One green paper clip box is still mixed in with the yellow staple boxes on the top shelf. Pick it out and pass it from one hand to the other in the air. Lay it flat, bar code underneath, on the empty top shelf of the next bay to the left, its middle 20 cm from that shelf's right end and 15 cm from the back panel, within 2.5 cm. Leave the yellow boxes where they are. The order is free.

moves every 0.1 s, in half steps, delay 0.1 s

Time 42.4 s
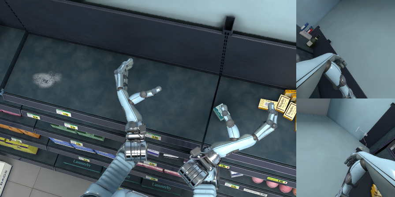C568 R548774348505493600600492495108t516523626i525655627m507655627r489656622l472656603e519855315 L470788386573505568568509427108t516477626i525345627m507345627r489344622l472344603e450862343

hold
Li499500500m500502500
Li497500500m499522502r500512503l500503502
Li494500500m498556491r499548501l502530515
Li493500500m500573472r500579478l507571508
Lm502560455r501575450l509587473
Li497500500r502543453l504560448
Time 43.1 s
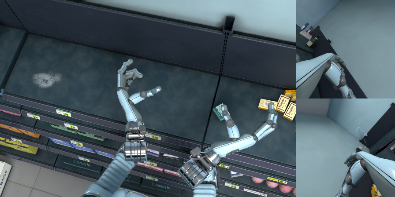C568 R548774348505493600600492495108t516523626i525655627m507655627r489656622l472656603e518855315 L470788386573505568568509427082t516477626i518345627m505412610r488410613l477397618e450862343

Lr501514472l502523457
Lm500502494r501502492l501503481
Ll502500497
Lr501500498l502500497
Ri499500500m499492501r500498501 Lr500500498l501500497
Ri496500500m498465500r499479504l501490507
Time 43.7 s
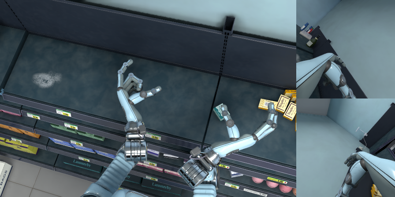C568 R548774348505493600600492495108t516523626i525655627m507655627r489656622l472656603e518855315 L470788386573505568568509427073t516477626i516345627m507431582r491437573l479439567e450862343

Ri493500500m499429479r500432492l504453517 Ll501500497
Ri493500500m501430461r501419466l508417497
Rm502453458r501437449l507421461 Ll501500498
Rr502472459l503454448
Rm501495490r501493484l500489464
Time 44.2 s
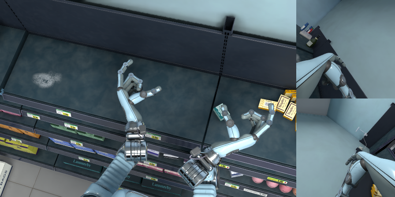C568 R548774348505493600600492495076t516522627i517655627m506575593r489571593l479573602e518855315 L470788386573505568568509427073t516477626i516345627m507431582r491437571l479439564e450862343

Rm500498496r501499497l501498488
Rr500499497l501500497
R500506500498500500500t500509501i500489500r500499496l501499496e509504498 L502504500500502502500t500493501i500511500
R500520502494498499500t500512500i500488500l501500496e526510491 L504514501499506506500t500491502i500512500
R501538506488494498500i500488500e532524482 L509526504500510510500t500489500i500512500
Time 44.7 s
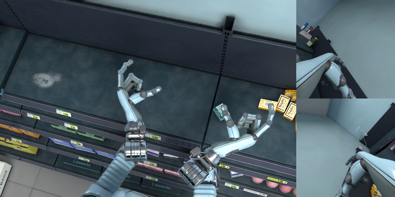C568 R548774348505494600600491495069t516525627i517653627m507569582r490563573l479561566e519855315 L470788386573505568567509427070t516476627i516347627m507431582r491437571l479439564e450863342

R502560511480490496500t500512500i500488500e522540472 L515542507499516516500t500489500i500512500
R501576515476488496500i500488500e511554463 L517554509498522522500t500488500i500511500e450542486
R501584516474488495500i500495500e506558458 L517558509497524524500t500492500i500505500e437540488
R501588518472488495500t500504499i499497500e507558454 L520562510495526526500i500503500e440540484
R501590516471486494500t500505498 L523562508497526526500t500495498e445538479
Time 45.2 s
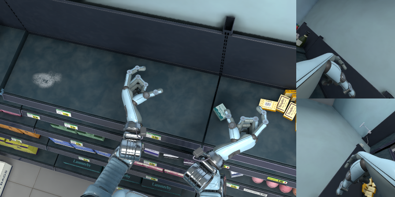C568 R548793352496512599599488505045t516539629i517633627m507569582r490563572l479561563e524867307 L475801388581519555552518417045t516460629i516366627m507431582r491437571l479439563e439873339

R503590517471486494500t500504500i500498500 L523560508497526526500t500496500e445534477
R503588517472488495500t500501500 L522562510497526526500t500499500i500504500m500501499l501500499e447526480
R501588518472488495500t500501500i501496500m500500498r500500498l501500498e537536444 L522562510497524524500t500499500i500501500m500501500e446522482
R501588518471486494500t500502500i500499500m500500499r500500499l501500499e566524439 L522562512496524524500
R503590519471486494500i500498500m500500499r500500499l501500499e552520441 L524562511495526526500
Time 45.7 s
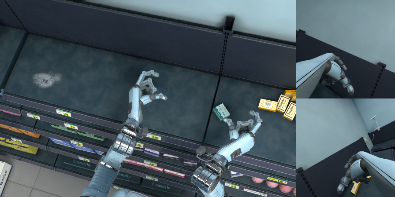C568 R547819357486538591597486521040t516544628i517631627m507569581r490563571l479561563e529881292 L481820389585541533525524406038t516455628i516369627m507431581r490437571l479439563e424881333

R501590518472486497500i500502500m500500501r500500501l501500501e524524448 L524562511497526526500i500499500
R498590520472488495500e506524456 L522562510497526526500
R498590522471488494500e493524464 L522562510497524526500
R500586522472486495500 L524560511497524524500
R498580520474488495500 L524556511498524522500
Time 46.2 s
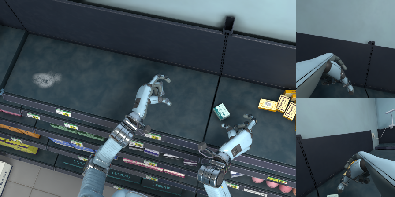C568 R547846362478563575592489537038t517546628i517632627m507570582r491563572l479561563e535888278 L488838391577563512495524403038t517455628i516368627m507431582r490437571l479439563e411882331

R497570518478490496500 L521548508498520520500
R495548515484492497500 L513534507497514514500
R496526509490496498500 L507520503499508508500
R497510504 L504508501
R500504500 L502502500500500502500
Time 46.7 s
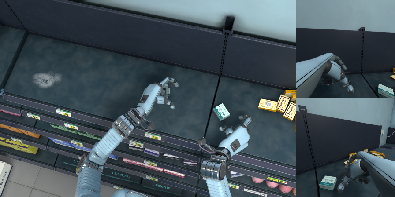C568 R546863366475576560588493546038t517546628i517632627m507570582r491563572l479561563e535890273 L492850393567574498476519405038t517455628i516368627m507431582r490437571l479439563e406880333

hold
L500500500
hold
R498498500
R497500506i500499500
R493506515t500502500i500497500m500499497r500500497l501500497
